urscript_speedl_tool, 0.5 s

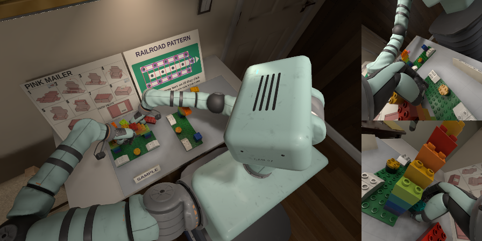R -182 773 400, 6 99 -14, -93 0 -36, 29, tips 13 18 105, 18 59 106, 3 59 106. L -186 665 281, 2 100 -1, -87 1 -49, 0, tips 18 -36 68, 15 -37 103, 5 -37 63. Base. Camera 798, 3 86 51, 100 -4 0

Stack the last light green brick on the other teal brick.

speedl(in_tool([0.000, 0.001, 0.000, 0.00, 0.00, 0.00]), a=5) # right
rq_move(221) # right
set_thumb([0.006, 0.057, -0.025]) # right
set_index([-0.002, -0.039, -0.016]) # right
set_middle([0.002, -0.018, -0.008]) # right
speedl(in_tool([0.000, 0.000, 0.000, 0.00, 0.00, 0.00]), a=5) # left
rq_move(255) # left
set_thumb([0.000, 0.000, 0.000]) # left
set_index([0.000, 0.000, 0.000]) # left
set_middle([0.000, 0.000, 0.000]) # left
set_base([0.000, 0.000, 0.000])
